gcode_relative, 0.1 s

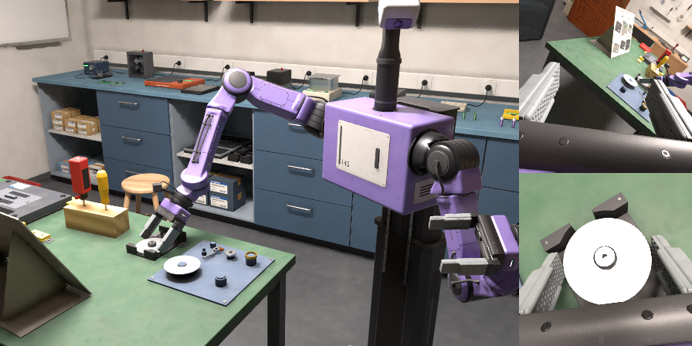R 640 -291 18, 70 6 -71, 8 -100 0, 94. L 368 456 257, 78 -62 -7, -56 -75 36, 94. Base. Camera 1106 973 698, -52 -79 -34, -84 55 0

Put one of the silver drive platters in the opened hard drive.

T1 G91 G1 X0.1 Y0.0 Z2.9
